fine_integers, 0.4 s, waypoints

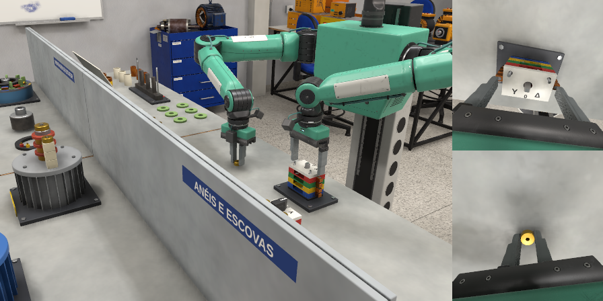R 562 -131 22, 0 0 -100, -13 99 0, 24. L 551 144 107, -4 1 -100, -18 -98 0, 101. Base. Camera 1447 794 622, -61 -68 -40, -74 67 1
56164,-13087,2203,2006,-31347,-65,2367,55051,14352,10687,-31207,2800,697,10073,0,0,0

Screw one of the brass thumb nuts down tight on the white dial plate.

56170,-6937,7535,4890,-31009,-113,49,57475,20566,14289,-31309,1550,349,7673,5,-3,-1
